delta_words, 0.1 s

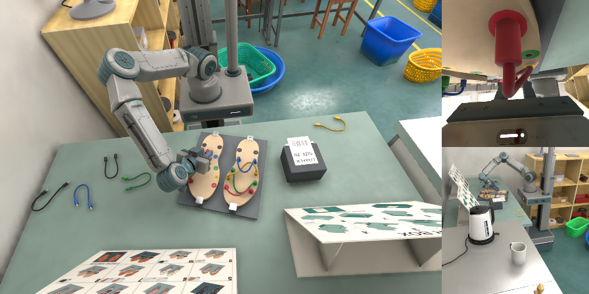R -107 669 443, 33 58 75, -92 1 39, 26. Camera 1516, -6 82 57, 100 8 0

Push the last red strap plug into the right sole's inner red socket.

R right 0 tipaway 0 close 26
